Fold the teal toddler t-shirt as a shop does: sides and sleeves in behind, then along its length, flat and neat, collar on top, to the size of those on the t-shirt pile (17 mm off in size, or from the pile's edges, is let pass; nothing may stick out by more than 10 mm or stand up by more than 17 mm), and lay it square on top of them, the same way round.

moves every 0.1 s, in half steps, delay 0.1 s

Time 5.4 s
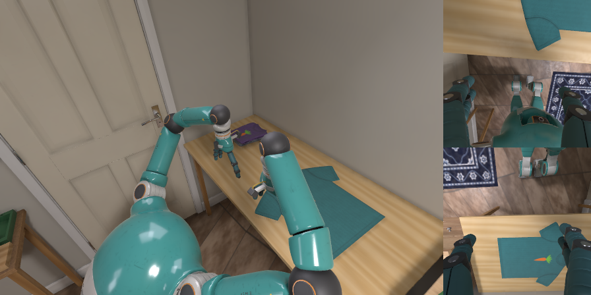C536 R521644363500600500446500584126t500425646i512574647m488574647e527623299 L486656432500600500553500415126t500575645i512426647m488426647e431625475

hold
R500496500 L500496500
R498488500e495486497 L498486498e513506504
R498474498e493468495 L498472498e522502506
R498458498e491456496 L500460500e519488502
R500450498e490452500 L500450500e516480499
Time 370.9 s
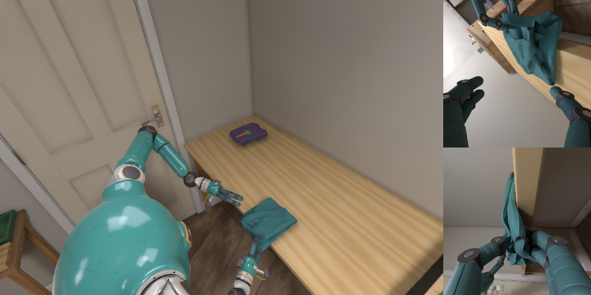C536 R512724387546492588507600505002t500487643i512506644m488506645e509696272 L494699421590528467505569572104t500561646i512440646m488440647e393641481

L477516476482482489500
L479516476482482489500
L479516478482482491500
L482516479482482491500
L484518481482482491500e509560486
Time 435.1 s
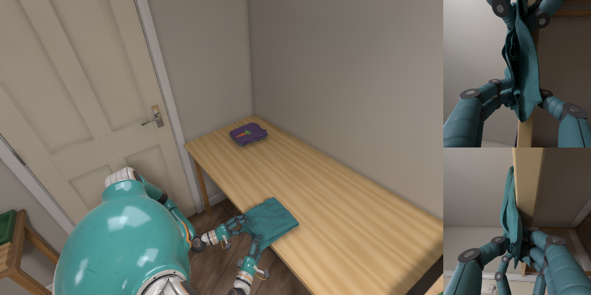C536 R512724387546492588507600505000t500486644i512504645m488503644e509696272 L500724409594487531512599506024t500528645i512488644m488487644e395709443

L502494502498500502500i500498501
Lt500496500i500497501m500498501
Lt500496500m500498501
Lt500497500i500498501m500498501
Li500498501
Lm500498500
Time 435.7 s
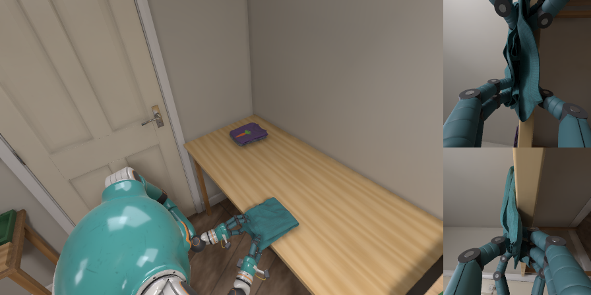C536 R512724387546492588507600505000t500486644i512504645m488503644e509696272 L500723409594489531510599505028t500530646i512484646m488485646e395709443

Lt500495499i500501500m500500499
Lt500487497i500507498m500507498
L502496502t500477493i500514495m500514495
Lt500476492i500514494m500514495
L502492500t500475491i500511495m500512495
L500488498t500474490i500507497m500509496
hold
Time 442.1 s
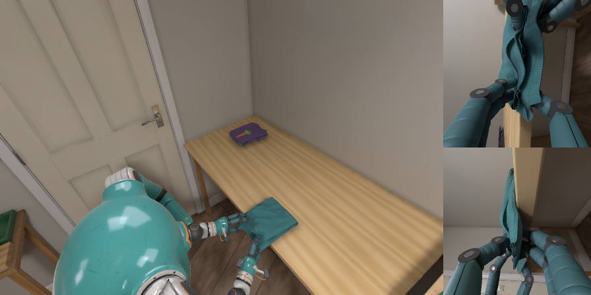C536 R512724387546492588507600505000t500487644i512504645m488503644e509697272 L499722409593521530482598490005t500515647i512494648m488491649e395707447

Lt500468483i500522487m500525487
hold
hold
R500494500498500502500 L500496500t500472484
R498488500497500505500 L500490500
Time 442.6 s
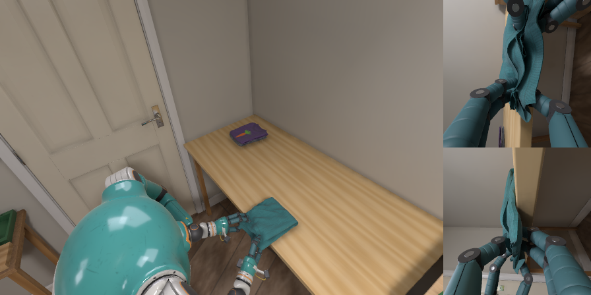C536 R512723387546493588507600504000t500487644i512504645m488503644e509696272 L499721409593520530482598490002t500511646i512493648m488491648e395707447

R498482500497502505500 L500486500
R500480500497502505500 L500484500
R500480500497502507500 L500480500
R500478500495504507500 L500478500e507494507
R500474500495504507500 L500476500e509494506
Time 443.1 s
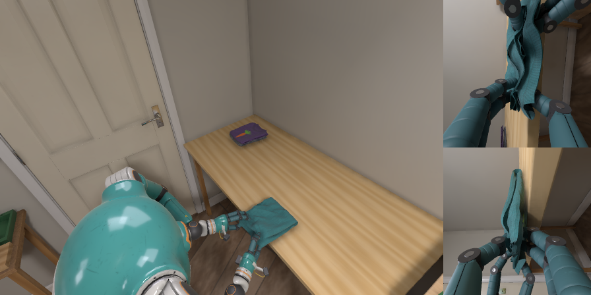C536 R512719387548498588502600501000t500487644i512504645m488503644e510695271 L499717409593521530481598490001t500511646i512493648m488492648e395706447

R500472500496502509500 L502476502e509496504
R502474500496502509500 L505476503498500500500e509496504
R504474501495500507500 L505474503496500503500e513494506
R507472505496500509500 L507474505497500505500e518492507
R510472508496500509500 L511474506497500507500e520492508
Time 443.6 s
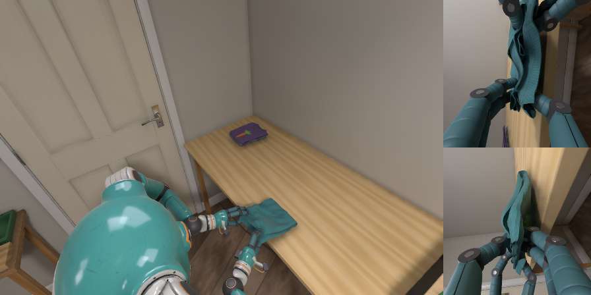C536 R512712387549506587494600496000t500487644i512504645m488503644e513691270 L500710410593523530480597488001t500511646i512493648m488492648e398705449

R514472509496500509500 L516472509497500507500e524490508
R518472511494500509500 L518472511497500505500e526488509
R521470512494500509500 L521472514497498505500e527486511
R523470514494500511500 L521474514497500507500e529484513
R523470516494500511500 L523470514497500507500e529482513
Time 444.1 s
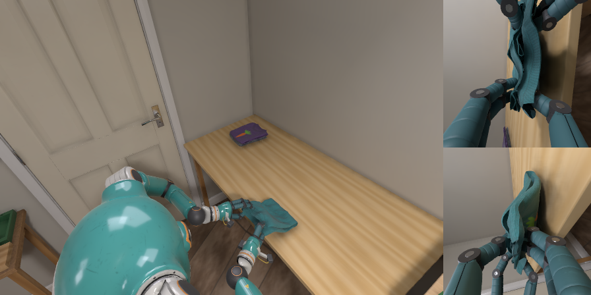C536 R517704390548515586485598491000t500487644i512504645m488503644e519685273 L505703413591528530475596486001t500511646i512493648m488492648e404702452

R523470516494500511500 L521470516497500507500e529482511
R523466514494500509500 L521470512495500507500e529482511
R520470510494500509500 L516472511495500507500e529482511
R518466511496500509500 L516466511497500505500e531482510
R516466511496500509500 L516468511497500505500e528482509
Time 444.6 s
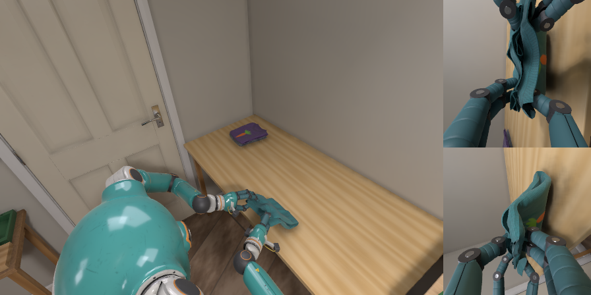C536 R523696394546525585475596486000t500487644i512504645m488503644e527675277 L510695416589535528469593482001t500511646i512493648m488492648e412697455

R517466513496500509500 L516468511497500507500e528480509
R517466513496500509500 L515468513497500507500e528478509
R516468511494500509500 L514468511497500507500e526478509
R514468509493500507500 L512468512497500507500e526478507
R512468510495500507500 L512468510497500505500e524478506
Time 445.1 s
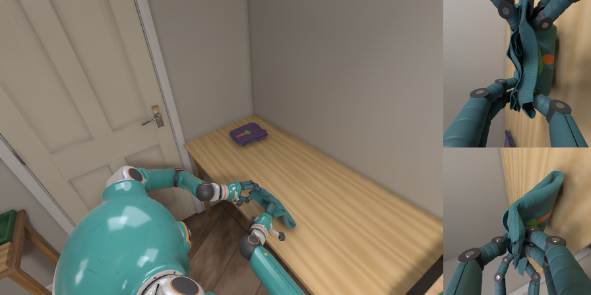C536 R527685397543534584466592481000t500487644i512505645m488503644e533662281 L515685420587542527463591479001t500511646i512493648m488492648e421690458

R512470510496500509500 L512472510497498505500
R512468512495500507500 L510472510497500505500
R510470510497500507500 L510472510497500505500
R508472511497502507500 L509472513499500504500
R508474511497502505500 L506474511499502504500
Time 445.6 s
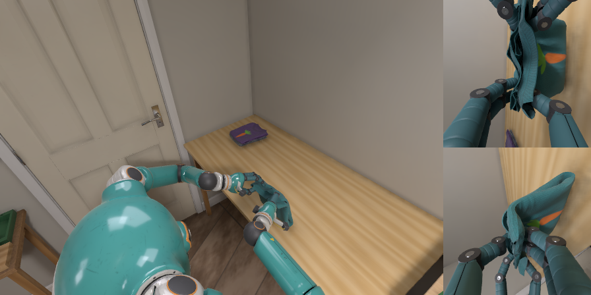C536 R530678400541539582460589478000t500487644i512505645m488503644e536655283 L518678422585546526460588477001t500511646i512493648m488492648e426686459

R506474511497500505500 L507476513497500505500
R504476511497500505500 L505478513497500505500
R504478509497502505500 L504478509499502504500
R502478510497502505500 L502478510499502504500
R500480510 L502482510
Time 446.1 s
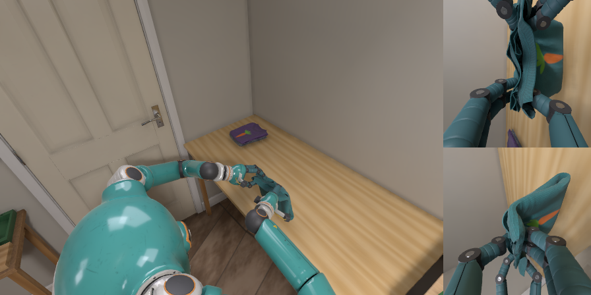C536 R531672403540543581456586476000t500487644i512505645m488503644e537649287 L519672425583550524455586476001t500511646i512493648m488492648e429681461

R502484510498500502500 L502484510498500502500
R502486508499500504500 L502488508498500502500
R501488506 L501490506498500502500
R500492502 L500494502
L500498500
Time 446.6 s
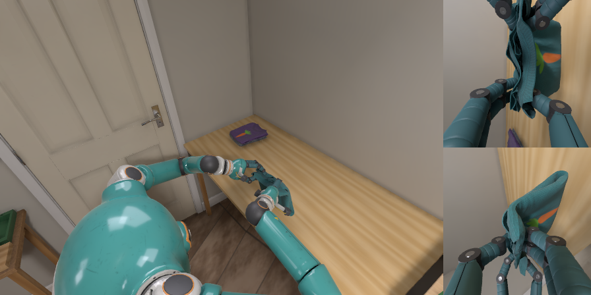C536 R531668405539545580454585475000t500487644i512505645m488503644e538645290 L519669427582552523453585475001t500511646i512493648m488492648e430678463

R500500500
hold
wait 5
R493500505498502500500 L495498505e492492510
R486498511 L488498511500502502500
R480498514500502502500 L483498516500504502500
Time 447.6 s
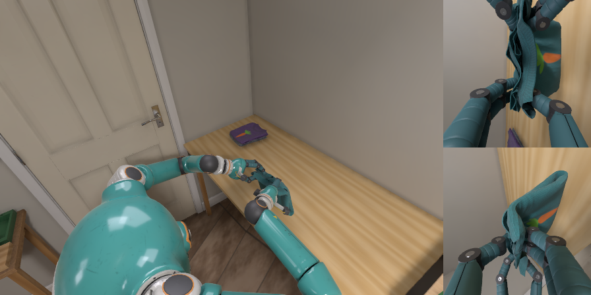C536 R530668406540546580453585474000t500487644i512505645m488503644e538645291 L518668428582552523453585475001t500511646i512493648m488492648e430677463

R479498516500504502500 L481498518498504502500
R475496519498504502500 L478496521498504502500
R472496522498504502500 L474496523498504502500
R468498523498504502500 L472498526500504502500
R466498525498506502500 L470496526500504502500
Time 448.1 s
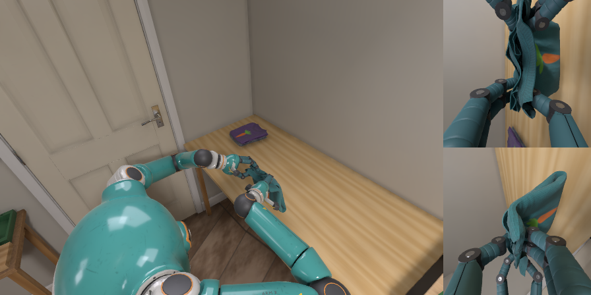C536 R524667411541547578451584475000t500487644i512505645m488503644e539646301 L512668434582554519451584476001t500511646i512493648m488492648e422676468

R465496527498506502500 L469496528499506504500
R461496528500506502500 L467496531499506504500
R461496528500506502500 L465496531498506502500
R459498530499506504500 L466496533498506502500
R459496532499506504500 L466496533499506504500
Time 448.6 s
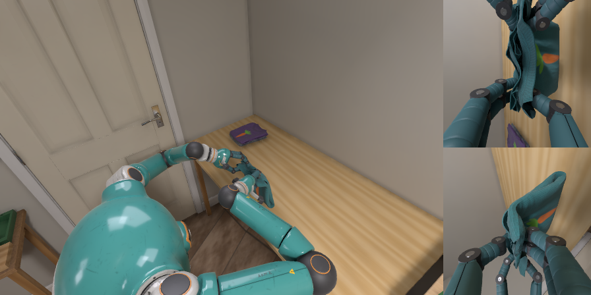C536 R513666418544549575447582478000t500487644i512505645m488503644e537648317 L503667441582556514447582478001t500511646i512493648m488492648e408673473

R459496530498506502500 L464496534499506504500
R457496531498506502500 L464496534499506504500
R457498531498506502500 L464496534499506504500
R459498530499506504500 L464496534
R459496530499506504500 L465496531498504502500
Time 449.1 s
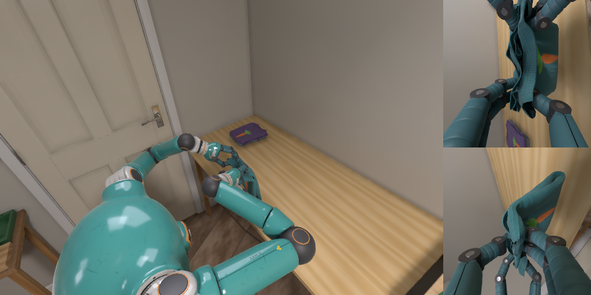C536 R500665427547551572443580480000t500487644i512505645m488503644e529648338 L492665452580559509443580480001t500511646i512493648m488492648e387668476

R461496530498506502500 L465496531499506504500
R463496528498506502500 L467496531501506504500
R463496528 L469496528500506502500
R464496525500504502500 L471496528498506502500
R468498525498506502500 L472496526498504502500
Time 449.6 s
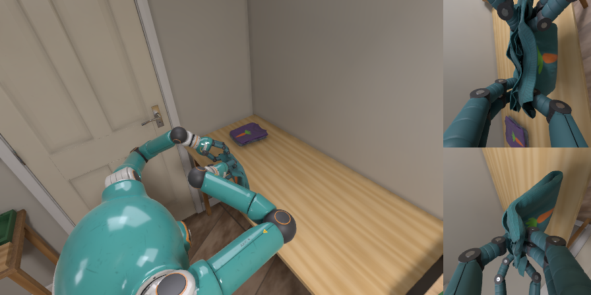C536 R491665434549553569441578482000t500487644i512505645m488503644e522647349 L484664459579561504441578482001t500511646i512493648m488493648e376666475

R472498522498504502500 L474496523500504502500
R473498519500504502500 L476498521501504504500
R477496517500504502500 L479498518
R480496514 L485498517498502502500
R486498511500502502500 L488498512
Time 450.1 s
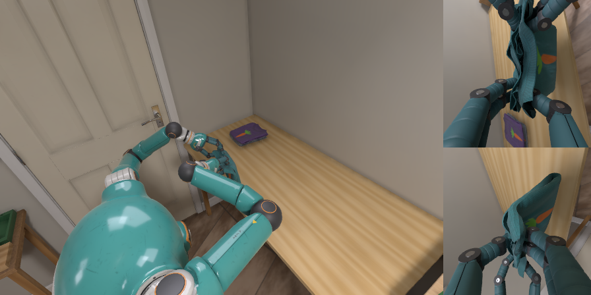C536 R483664440551555567438577484000t500487643i512505645m488503644e513645359 L477664465578563501438577484001t500511646i512493648m488493648e368666473

R491500506 L493498505
L496500503
R500500500
hold
hold
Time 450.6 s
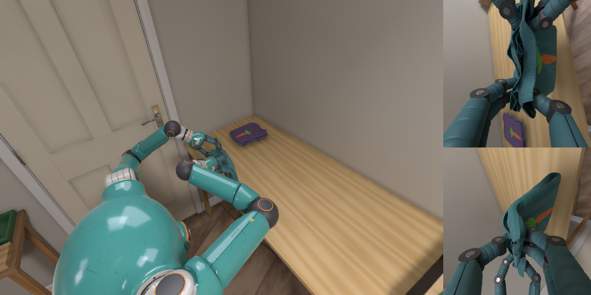C536 R482664441551555566438577484000t500487643i512505645m488503644e512645360 L476663466578563501438577483001t500511646i512493648m488493648e367666472

Le506508499
Le524534495
Le543558490
Le554564483
Le557562481
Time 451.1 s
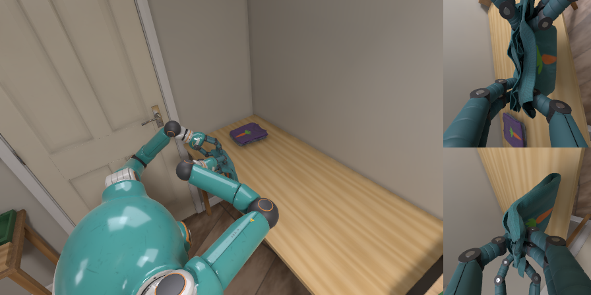C536 R482664441551555566438577484000t500487643i512505645m488503644e512646360 L476663466578563500438577483001t500511646i512493648m488493648e372673471

L500500500e561558478
Le564554475
Le568548473
Le570542472
Le568534471
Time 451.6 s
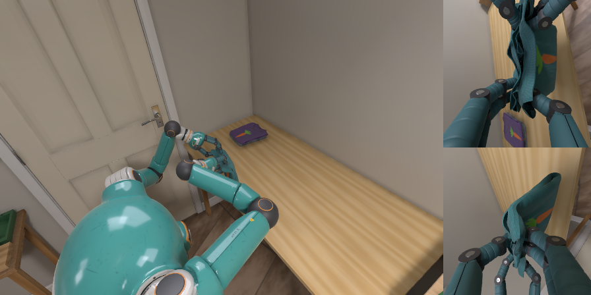C536 R482664441551555566438577484000t500487643i512505645m488503644e512645360 L476663466578563500438577484001t500511646i512493648m488493648e390689464

Le543520481
hold
hold
hold
hold
